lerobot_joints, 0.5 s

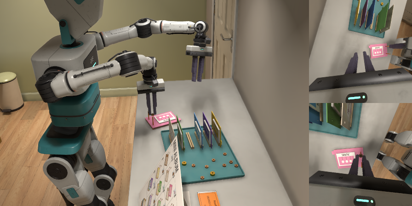R joints 105 -7 -114 86 -72 67 -18, 386 89 905, 0 0 -100, -97 -25 0, 14. L joints 99 27 -99 42 -62 93 -42, 605 224 1018, -9 -32 -94, -83 -49 25, 22. Torso joints 382. Base. Camera 592 -1345 1761, -12 87 -49, 99 10 -6
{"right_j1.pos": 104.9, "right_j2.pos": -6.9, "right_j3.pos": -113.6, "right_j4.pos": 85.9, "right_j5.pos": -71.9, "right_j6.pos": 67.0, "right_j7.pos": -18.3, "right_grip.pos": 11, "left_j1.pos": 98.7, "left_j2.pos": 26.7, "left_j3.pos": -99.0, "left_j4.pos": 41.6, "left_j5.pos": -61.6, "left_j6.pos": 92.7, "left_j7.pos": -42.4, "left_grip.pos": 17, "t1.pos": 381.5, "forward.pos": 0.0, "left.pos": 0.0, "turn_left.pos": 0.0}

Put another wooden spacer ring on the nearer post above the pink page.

{"right_j1.pos": 103.8, "right_j2.pos": -7.8, "right_j3.pos": -114.4, "right_j4.pos": 85.2, "right_j5.pos": -72.7, "right_j6.pos": 66.1, "right_j7.pos": -17.9, "right_grip.pos": 0, "left_j1.pos": 98.7, "left_j2.pos": 26.7, "left_j3.pos": -99.0, "left_j4.pos": 41.6, "left_j5.pos": -61.6, "left_j6.pos": 92.7, "left_j7.pos": -42.4, "left_grip.pos": 17, "t1.pos": 381.5, "forward.pos": 0.0, "left.pos": 0.0, "turn_left.pos": 0.0}
